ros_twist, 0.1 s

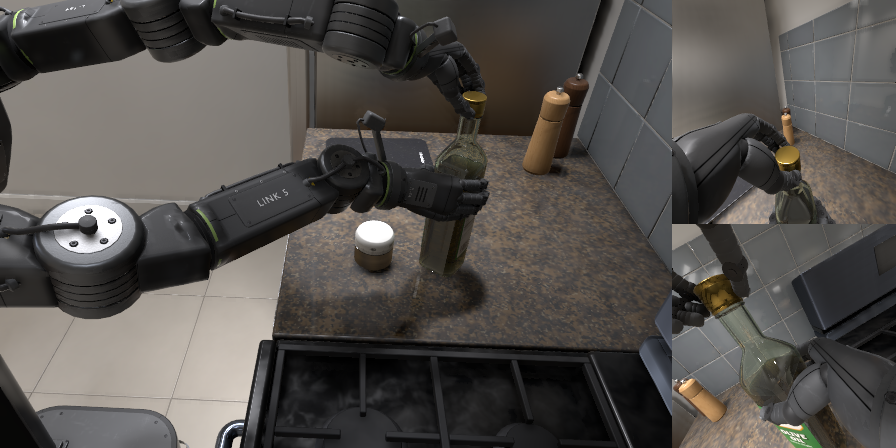R 777 109 162, 53 78 -34, 83 -56 1, 55, tips 14 6 104, 19 74 105, 5 74 105, -9 74 102, -21 74 92. L 772 105 283, 61 -6 -79, -36 -91 -21, 28, tips 13 -20 104, 18 -61 105, 3 -60 105, -10 -58 102, -23 -60 91. Camera 612 -521 570, -1 78 -62, 100 4 2

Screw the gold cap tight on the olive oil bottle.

right_twist: {linear: {x: 0.000, y: 0.000, z: 0.000}, angular: {x: 0.00, y: 0.00, z: 0.00}}
right_gripper: {position: 0.040}
right_thumb: {thumb_x: 0.000, thumb_y: 0.000, thumb_z: 0.000}
right_index: {index_x: 0.000, index_y: 0.000, index_z: 0.000}
right_middle: {middle_x: 0.000, middle_y: 0.000, middle_z: 0.000}
right_ring: {ring_x: 0.000, ring_y: 0.000, ring_z: 0.000}
right_little: {little_x: 0.000, little_y: 0.000, little_z: 0.000}
left_twist: {linear: {x: 0.003, y: -0.006, z: -0.003}, angular: {x: 0.00, y: 0.00, z: -0.04}}
left_gripper: {position: 0.010}
left_thumb: {thumb_x: 0.016, thumb_y: -0.069, thumb_z: -0.059}
left_index: {index_x: 0.000, index_y: 0.049, index_z: -0.029}
left_middle: {middle_x: 0.001, middle_y: 0.029, middle_z: -0.013}
left_ring: {ring_x: 0.000, ring_y: 0.000, ring_z: 0.000}
left_little: {little_x: 0.000, little_y: 0.000, little_z: 0.000}
